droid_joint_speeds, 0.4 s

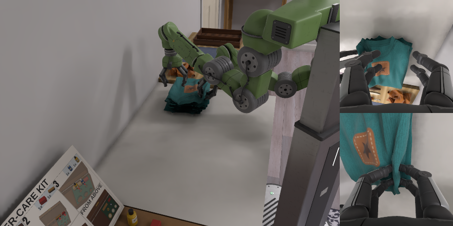R joints -38 -5 47 80 141 122 -48, 471 121 80, 28 28 -92, -65 -65 -40, 2, tips 18 -11 144, 18 8 144, -18 10 144, -18 -10 144. L joints 7 6 90 17 69 -156 -73, 542 247 166, -6 -4 -100, 69 72 -7, 70, tips 18 43 147, 18 -43 147, -18 -42 147, -18 43 146. Torso joints 643. Base. Camera -579 984 916, 70 -43 -57, -56 -83 -5

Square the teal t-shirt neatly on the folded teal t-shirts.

[0.01, -0.07, -0.07, 0.15, 0.15, -0.22, 0.12, 1.00, 0.002, 0.003, -0.002, 0.000, 0.000, 0.000, 0.000, 0.000, 0.000, 0.000, 0.000, 0.000, 0.00, 0.00, 0.00, 0.00, 0.00, 0.00, 0.00, 0.44, 0.000, 0.000, 0.000, 0.000, 0.000, 0.000, 0.000, 0.000, 0.000, 0.000, 0.000, 0.000, 0.000, 0.000, 0.000, 0.000]
